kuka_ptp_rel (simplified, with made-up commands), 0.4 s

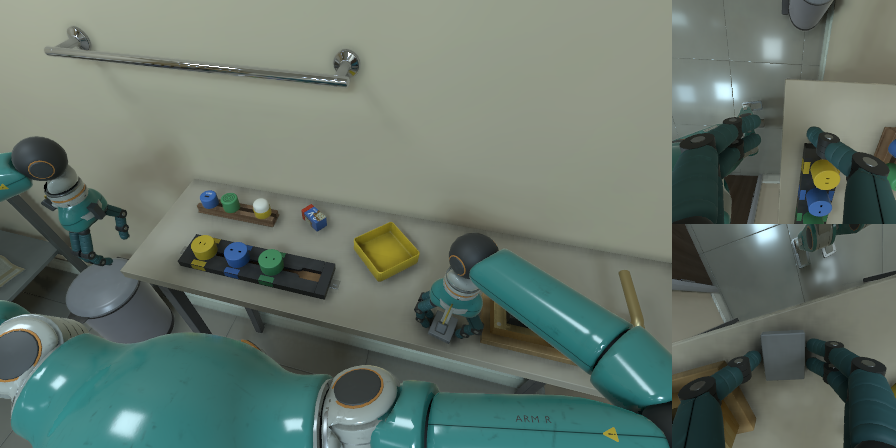R joints 84 122 -61 138 108 -75 -31, 314 -371 22, 0 0 -100, 33 94 0, 49, tips 0 -34 145, 12 33 147, -12 32 146. L joints 133 111 -87 131 -65 96 43, 338 336 115, 1 0 -100, 99 -10 1, 50, tips 0 34 145, 12 -33 146, -12 -33 146. Torso joints 406. Base. Camera -41 -238 705, 65 14 -75, 18 -98 -4

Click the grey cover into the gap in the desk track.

R: GRIP(37.2)
R: SET_thumb({thumb_x 0.0, thumb_y 7.6, thumb_z 0.0})
R: SET_index({index_x 0.0, index_y -6.7, index_z 0.1})
R: SET_middle({middle_x 0.0, middle_y -6.5, middle_z 0.0})
L: GRIP(50.6)
